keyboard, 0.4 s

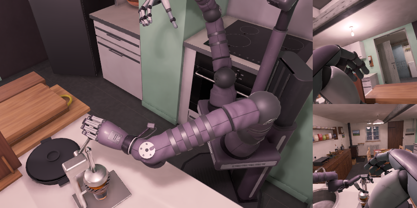R 27 392 882, 20 64 -75, -76 -38 -52, 114, tips 15 -24 137, 21 109 141, 4 109 141, -13 110 136, -28 111 118. L -207 653 587, -63 52 58, 64 76 1, 61, tips 15 -4 140, 21 -81 141, 4 -80 141, -12 -80 136, -27 -83 121. Camera 953, 0 68 74, 100 -1 0

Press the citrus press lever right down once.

L> f23 k7 j9 x13 index 0 2 0 middle 0 1 0
